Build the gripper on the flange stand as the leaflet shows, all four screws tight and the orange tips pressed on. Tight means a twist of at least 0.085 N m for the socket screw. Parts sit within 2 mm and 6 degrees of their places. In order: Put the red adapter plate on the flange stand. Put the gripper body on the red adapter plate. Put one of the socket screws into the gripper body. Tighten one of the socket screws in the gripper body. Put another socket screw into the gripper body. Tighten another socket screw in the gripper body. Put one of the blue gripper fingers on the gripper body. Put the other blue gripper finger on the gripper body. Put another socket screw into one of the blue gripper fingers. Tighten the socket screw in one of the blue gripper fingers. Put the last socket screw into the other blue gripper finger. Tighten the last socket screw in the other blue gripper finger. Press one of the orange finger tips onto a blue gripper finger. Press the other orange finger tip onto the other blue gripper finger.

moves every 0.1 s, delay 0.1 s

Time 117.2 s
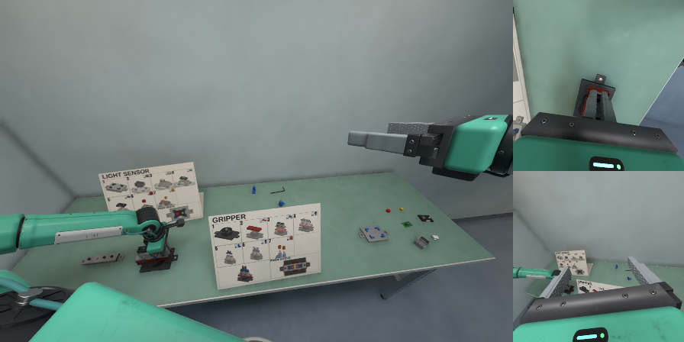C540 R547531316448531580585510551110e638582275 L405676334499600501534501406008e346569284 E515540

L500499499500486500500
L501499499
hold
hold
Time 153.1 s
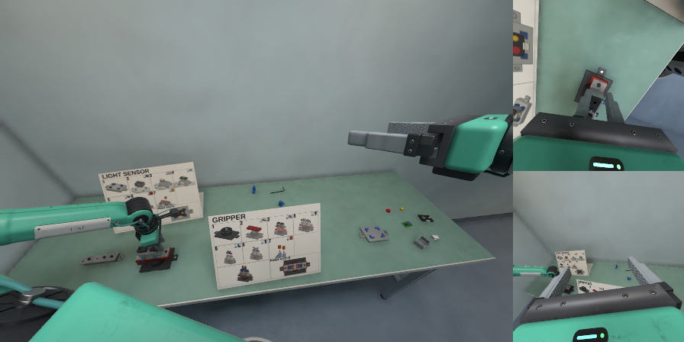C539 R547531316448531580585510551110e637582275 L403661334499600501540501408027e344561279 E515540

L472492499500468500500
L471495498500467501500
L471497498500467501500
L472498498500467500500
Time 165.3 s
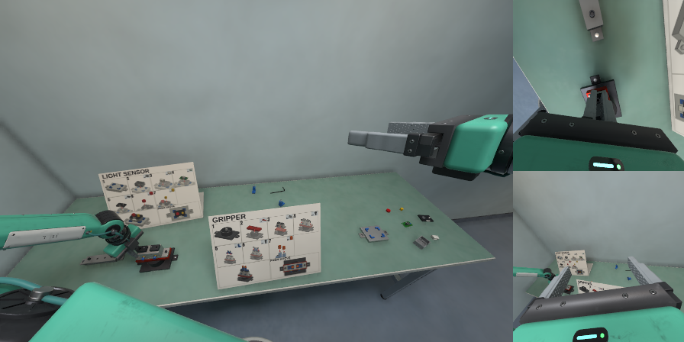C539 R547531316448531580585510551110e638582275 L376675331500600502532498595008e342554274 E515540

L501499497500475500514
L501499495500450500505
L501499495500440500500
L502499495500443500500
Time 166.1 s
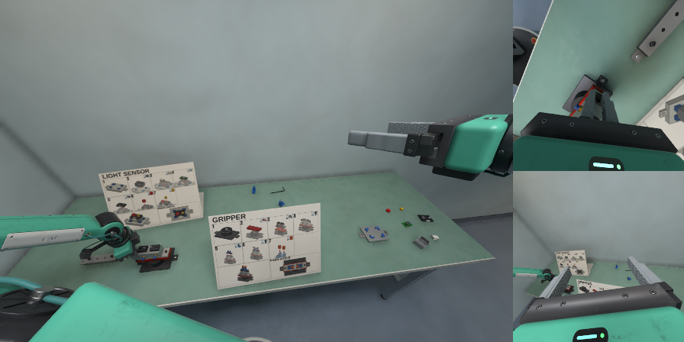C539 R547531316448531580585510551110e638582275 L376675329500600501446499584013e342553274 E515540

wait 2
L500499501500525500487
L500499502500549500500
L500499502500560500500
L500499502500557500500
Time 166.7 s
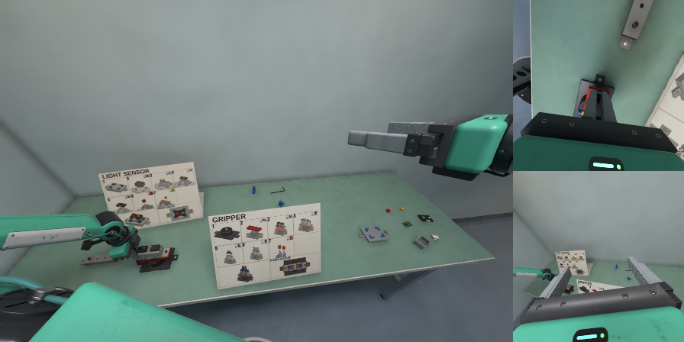C539 R547531316448531580585510551110e638582275 L376675330500600501488499599008e343554274 E515540

L501499501501537500500
L501499500501515501500
hold
hold
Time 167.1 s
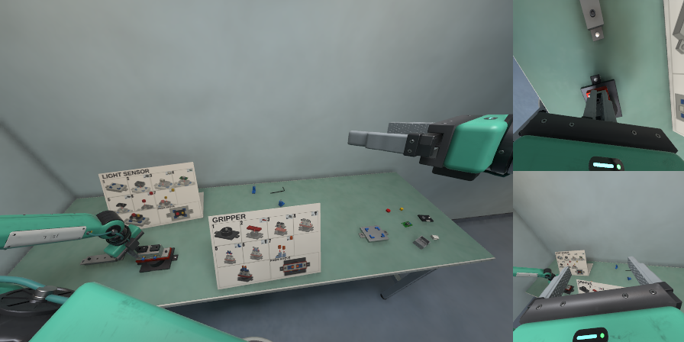C539 R547531316448531580585510551110e638582275 L376675331500600502532499595008e343554274 E515540

L500499497500474499514
L500499496500450499505
L501499495500439500500
L502499495500442500500
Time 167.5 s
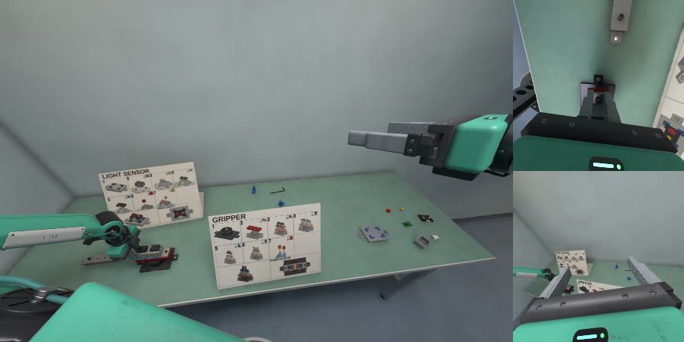C539 R547531316448531580585510551110e638582275 L376675330500600502487499599013e343553274 E515540

L501499496500462500500
hold
L501498499500498500500
hold
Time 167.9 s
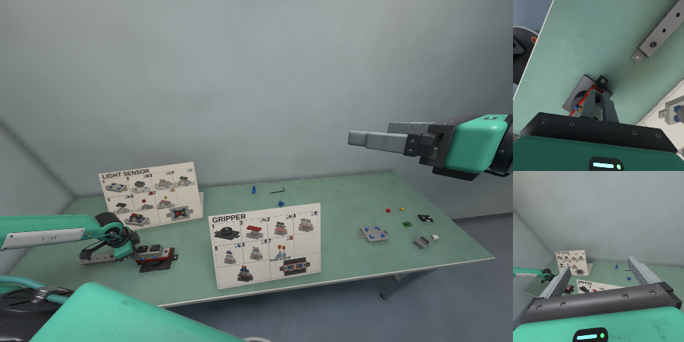C539 R547531316448531580585510551110e638582275 L376675329500600501445499583013e343553274 E515540

hold
L501499499
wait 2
L500499500500525500486
L500499502500550500500
L500499503500561501500e499505500
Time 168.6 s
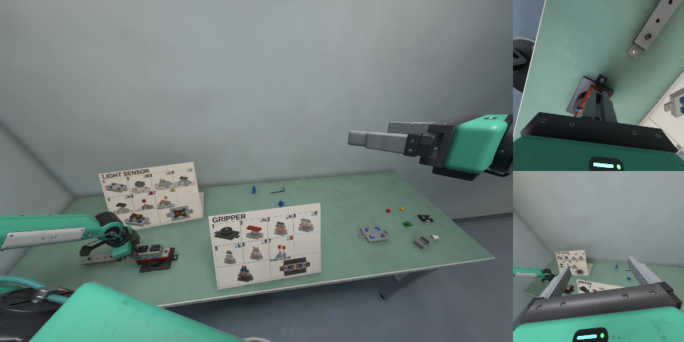C539 R547531316448531580585510551110e638582275 L376675330500600501466499594009e343553274 E515540

L501499502501558501500
L501499501501537500500
L501499500500514500500
hold
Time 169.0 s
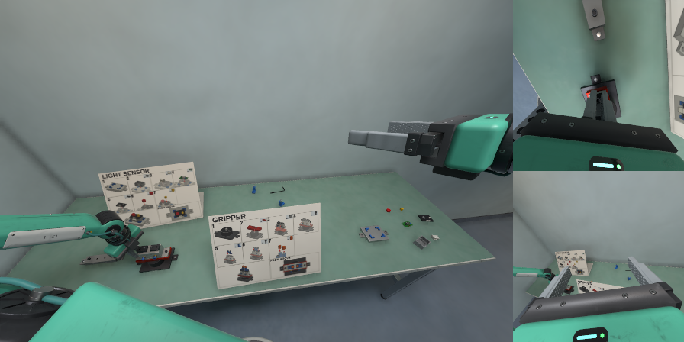C539 R547530316448531580585510551110e638581275 L376675331500600501531499595009e343554274 E515540

L500499499
L500499499501496500515
L500499497500475500505
L500499496500453500500
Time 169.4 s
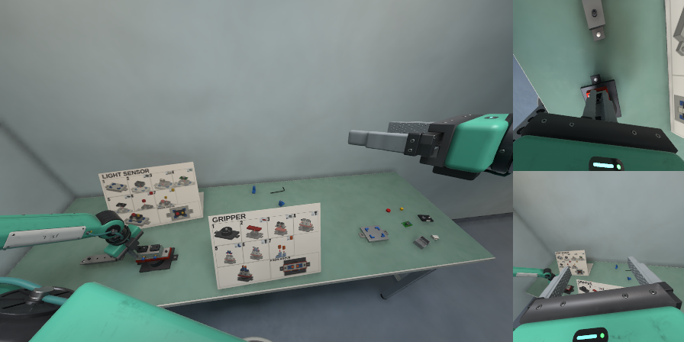C539 R547530316448531580585510551110e638581275 L376675331500600502526498597020e342554274 E515540

L501499495500441500500
L502499495500443500500
L502499497500463500500
hold
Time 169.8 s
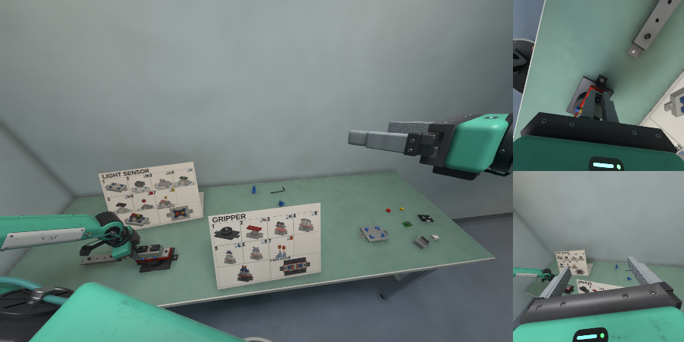C539 R547530316448531580585510551110e638581275 L376675329500600501450499587014e342553274 E515540

hold
L501499499500500500500
hold
L501498499500504500486
L500498500500525500500
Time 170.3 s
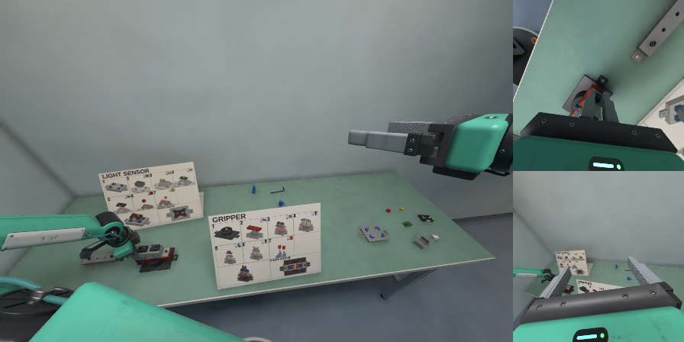C539 R547530316448531580585510551110e638581275 L376675329500600501446499584013e343553274 E515540

L500499501500547500500
L500499502501559500500
L501498502501557500500
L501498501500537500500
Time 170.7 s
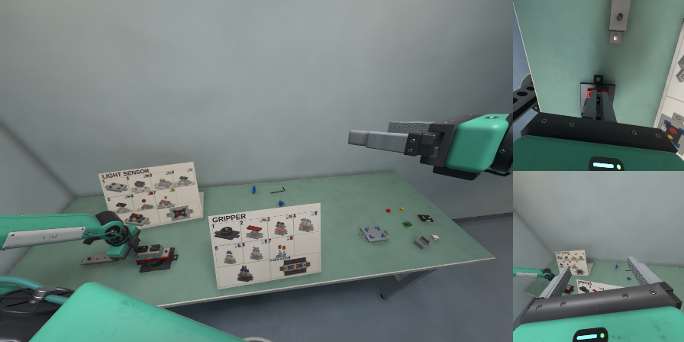C539 R547530316448531580585510551110e638581275 L376675330500600502510498600008e343553274 E515540

hold
hold
hold
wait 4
L500497497500476500514
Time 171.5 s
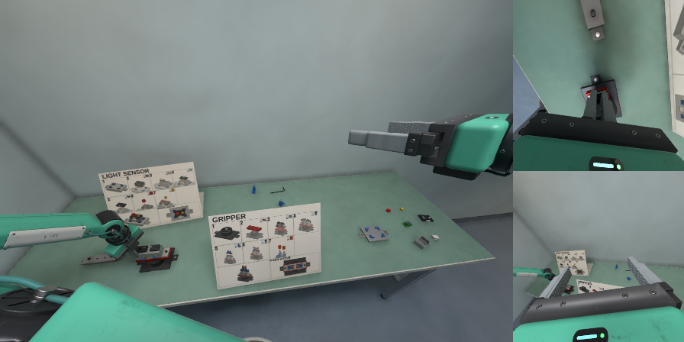C539 R547530316448531580585510551110e638581275 L376675331500600501531499595008e343554274 E515540

L500497495500451500505
L501498495500440500500
L502499495500443500500
L502499497500463500500
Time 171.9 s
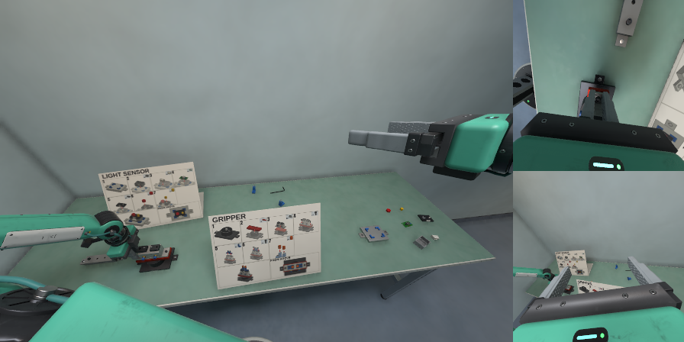C539 R547530316448531580585510551110e638581275 L376675330500600501476499597013e342553274 E515540

hold
hold
L501499499500500500500
hold
hold
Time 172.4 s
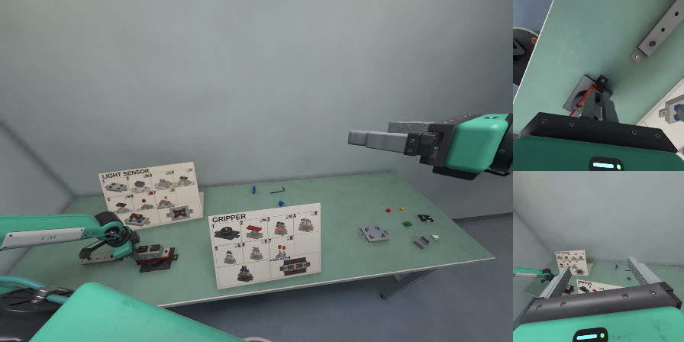C539 R547530316448531580585510551110e638581275 L376675329500600501446499584013e343553274 E515540

hold
hold
hold
L501500499
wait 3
L500499500501525500486
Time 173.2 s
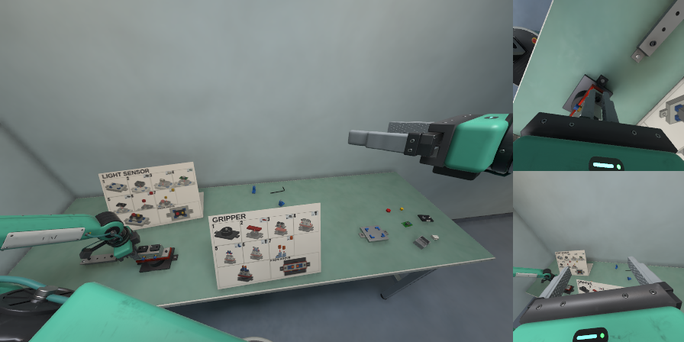C539 R547530316448531580585510551110e638581275 L376675329500600501446499584013e343553274 E515540

L499498501501549500500
L500498502500560501500
L500498502500557501500
L501498501500537500500
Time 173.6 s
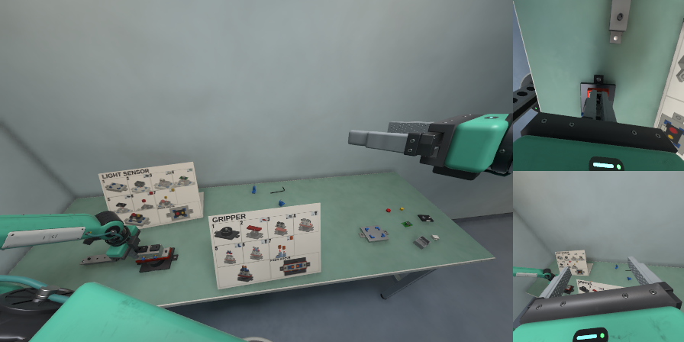C539 R547530316448531580585510551110e638581275 L376675330500600501510499600008e343553274 E515540

hold
hold
hold
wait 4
L500498498500476500514
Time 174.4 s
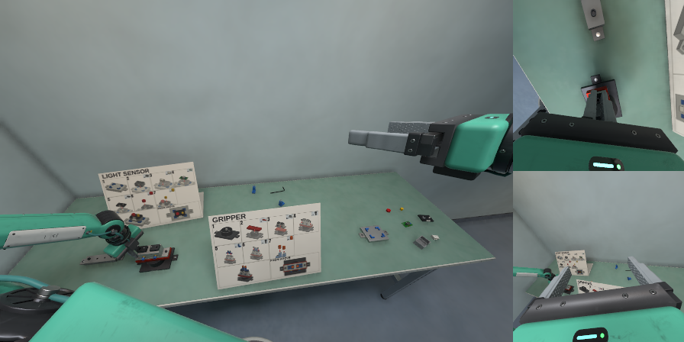C539 R547530316448531580585510551110e638581275 L376675331500600501531499595008e343553274 E515540

L500498496500451500505
L501498495500440500500
L502499495500443500500
L502499497500464500500
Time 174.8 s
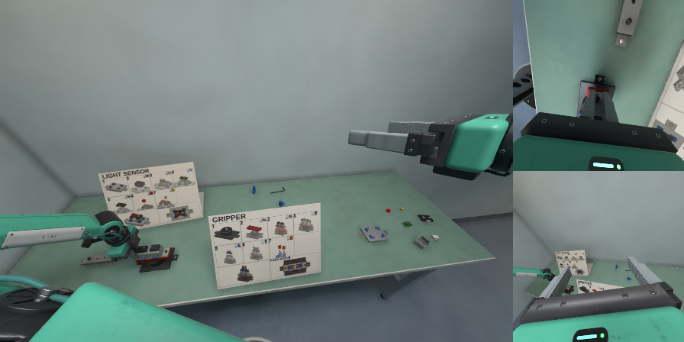C539 R547530316448531580585510551110e638581275 L376675330500600501476499597013e343553274 E515540

L501499498500486500500
hold
hold
hold
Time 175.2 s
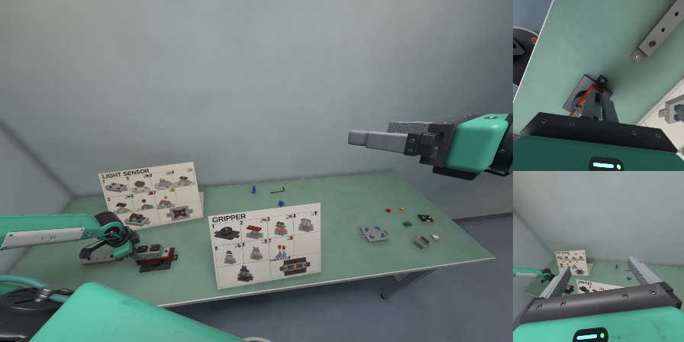C539 R547530316448531580585510551110e638581275 L376675329500600501446499584013e343552274 E515540

hold
L500499500500525500487
L500499502500549500500
L500499503500560500500
L501499502501557500500
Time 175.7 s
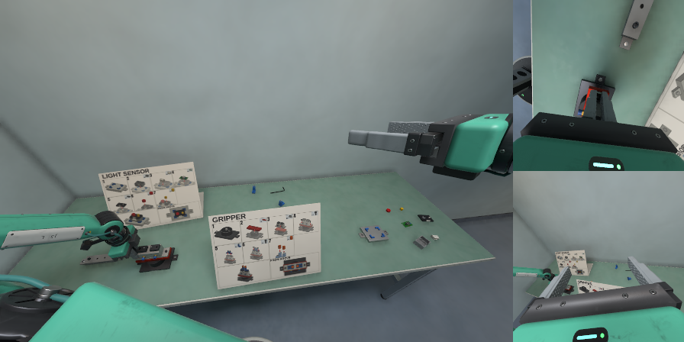C539 R547530316448531580585510551110e638581275 L376675330500600501488499599009e343553274 E515540

L501499501501537501500
L501499500501515501500
L501499499
hold
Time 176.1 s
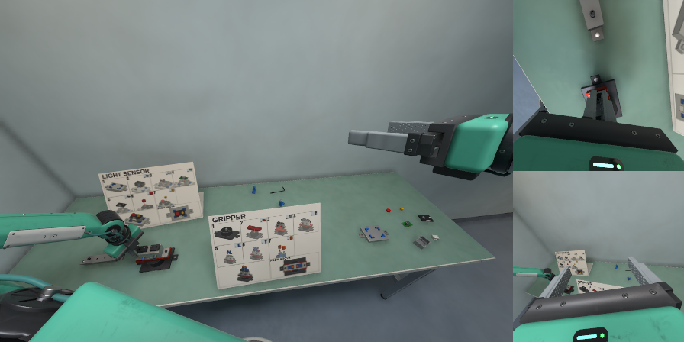C539 R547530316448531580585510551110e638581275 L376675331500600502532499595008e343553275 E515540

hold
hold
L501499497500475499514
L501499496500450499505
L501499495500438500500
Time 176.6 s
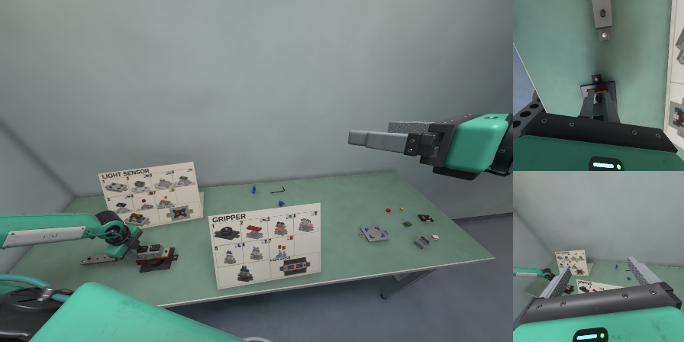C539 R547530316448531580585510551110e638581275 L376675330500600502509498600023e343553274 E515540

L502499495500442500500
L502499496500463500500
L501499498500486500500
hold
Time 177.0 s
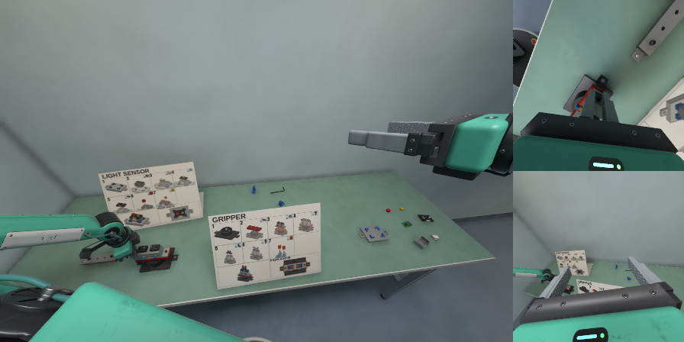C539 R547530316448531580585510551110e638581275 L376675329500600502446498584014e343552274 E515540

hold
hold
hold
L500499501500525500486
L500499502500550500500
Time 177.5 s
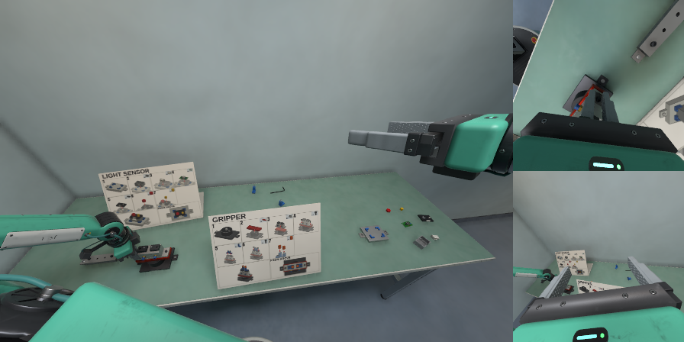C539 R547530316448531580585510551110e638581275 L376675329500600502448499586013e343552274 E515540

L500499502500561500500
L501499502500557501500
L501499501501537501500
hold
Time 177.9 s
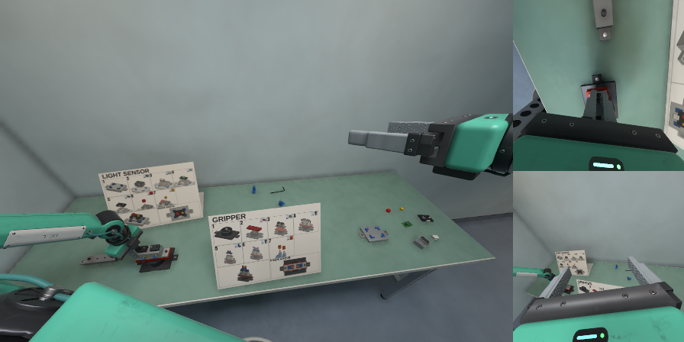C539 R547530316448531580585510551110e638581275 L376675331500600501526499596009e343553275 E515540

L500499499500502500500
L500499499500500500500
hold
L500499499500496500515
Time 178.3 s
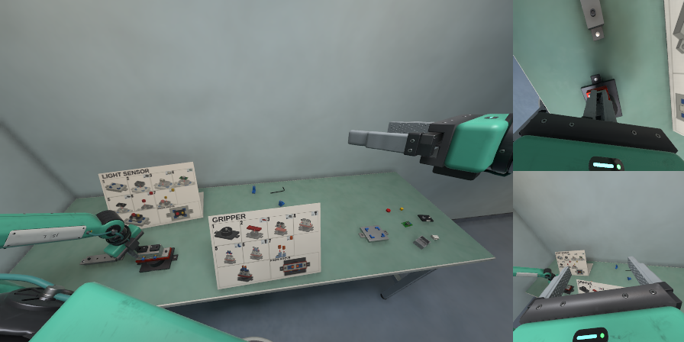C539 R547530316448531580585510551110e638581275 L376675331500600501532499595009e343553275 E515540

L500499498500475500505
L500499497500453500500
L501499495500441500500
L502499495500443500500
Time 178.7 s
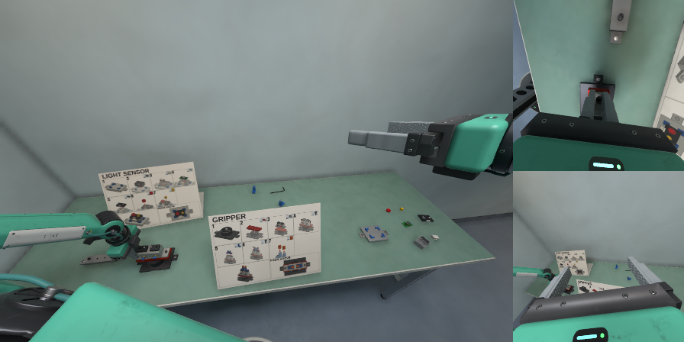C539 R547530316448531580585510551110e638581275 L376675330500600501487499599014e343553275 E515540

L502499496500463500500
hold
L501498499500497500500
hold
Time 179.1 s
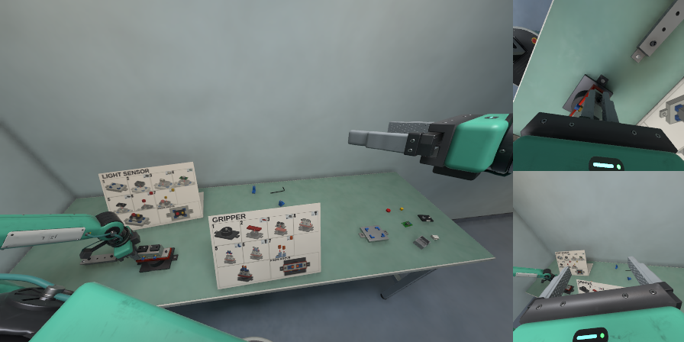C539 R547530316448531580585510551110e638581275 L376675329500600501446499584014e343552275 E515540

hold
L501499499
hold
hold
L501500499
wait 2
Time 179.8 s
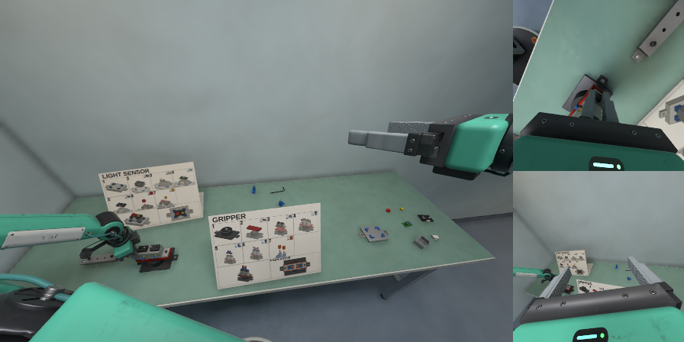C539 R547530316448531580585510551110e638581275 L376675330500600501445499584014e343552275 E515540

hold
L500499500501525500486
L500499502501550500500
L500499502500561500500
L501499502500558501500
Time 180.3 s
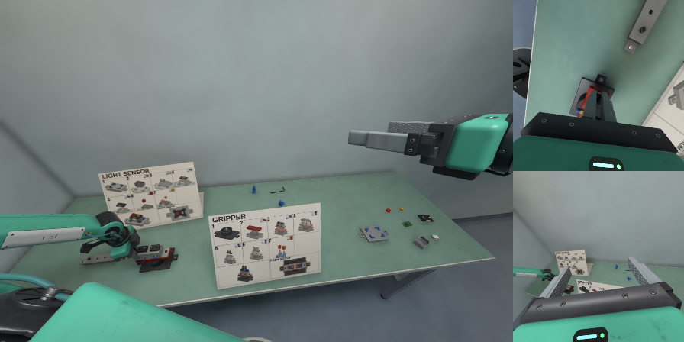C539 R547530316448531580585510551110e638581275 L376675330500600502477498597009e343552275 E515540

L501499501501537501500
L501499500501514500500
hold
L501499499500500500500
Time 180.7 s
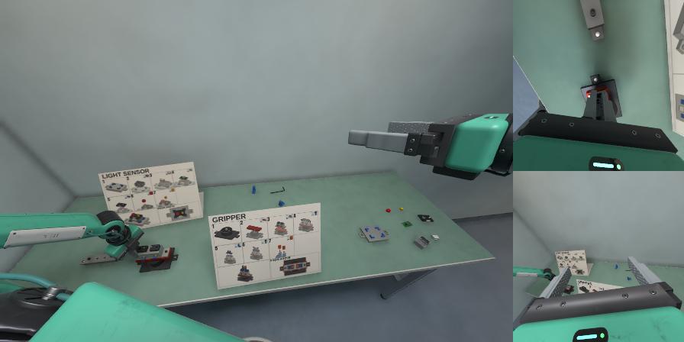C539 R547530316448531580585510551110e638581275 L376675331500600502532498595008e343553275 E515540

hold
L501499499500496500514
L500499498500475500505
L500498497500453500500e499502498
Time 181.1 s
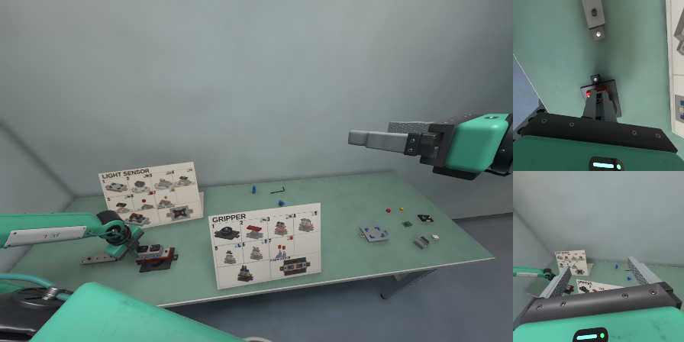C539 R547530316448531580585510551110e638581275 L376675331500600501526499597020e343553275 E515540

L501498495500441500500
L502498495500442500500
L501500496500463500500
L501499498500486500500
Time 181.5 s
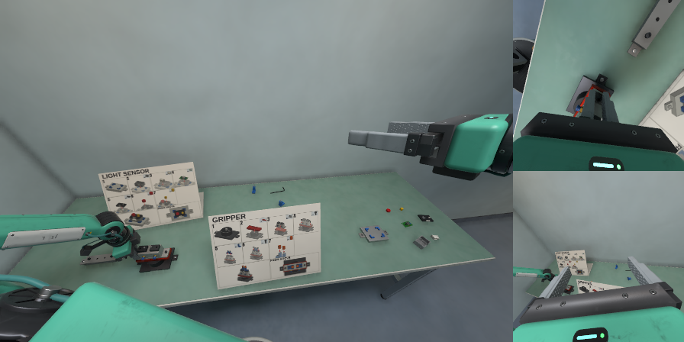C539 R547530316448531580585510551110e638582275 L376675330500600501450499587013e343553274 E515540

L501499499
hold
L501499499500504500486
L500499501500525500500
